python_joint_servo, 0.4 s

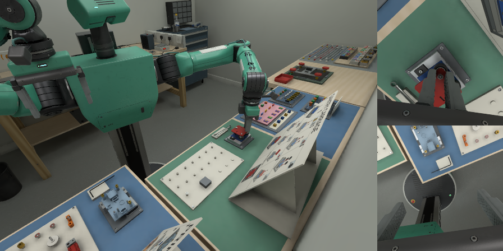R joints 125 46 -79 122 -49 106 -97, 363 -177 341, 0 0 -100, 0 -100 0, 110. L joints 117 81 -118 121 93 -87 94, 446 427 67, 0 0 -100, 82 -58 0, 14. Torso joints 557. Camera 891 -115 556, -71 40 -58, 52 85 -5
right.servo_j([2.187, 0.810, -1.386, 2.122, -0.853, 1.845, -1.685])
right.gripper.move(0.110)
left.servo_j([2.048, 1.419, -2.059, 2.119, 1.620, -1.521, 1.638])
left.gripper.move(0.014)
torso.move(0.557)

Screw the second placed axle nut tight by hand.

left.servo_j([2.047, 1.420, -2.057, 2.120, 1.620, -1.521, 1.618])
left.gripper.move(0.000)
